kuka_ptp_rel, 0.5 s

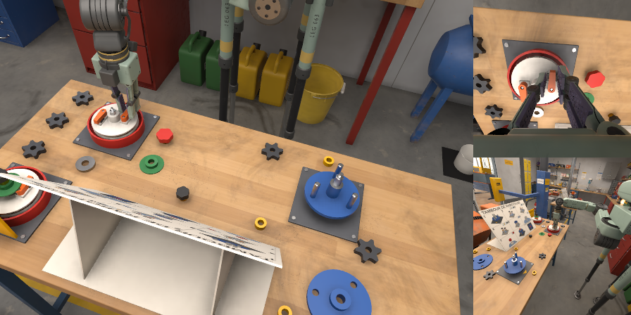R joints 98 101 -82 110 -77 93 -162, 568 -309 70, 0 0 -100, 10 99 0, 20. Torso joints 618. Camera 1168 23 680, -63 -6 -78, -15 99 5

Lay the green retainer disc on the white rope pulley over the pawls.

PTP_REL {A1 -1.41, A2 2.43, A3 3.03, A4 0.56, A5 0.48, A6 -0.21, A7 3.09}
GRIP(45.0)
